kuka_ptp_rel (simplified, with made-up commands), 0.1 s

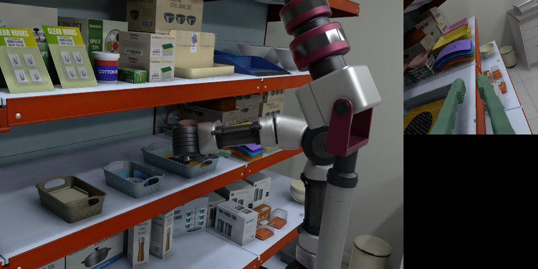R joints -68 -3 -38 106 112 -102 126, 410 -69 1327, 19 -93 -33, -96 -10 -26, 18. Torso joints 139. Camera -253 906 1691, 59 -77 -26, -78 -62 8

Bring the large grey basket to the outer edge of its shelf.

PTP_REL {A1 -0.20, A2 -0.94, A3 0.81, A4 0.70, A5 -0.13, A6 -1.08, A7 0.39}
